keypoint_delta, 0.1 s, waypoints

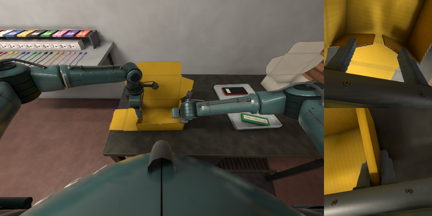R 102 519 395, 0 84 54, 100 1 0, 10. L -109 460 386, 1 100 0, 0 0 -100, 70. Base. Head 0 50. Camera 543, 0 76 65, 100 0 0

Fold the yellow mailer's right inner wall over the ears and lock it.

R503507498508499504499498503 L481485493509500524488500476 B500500500 E501499
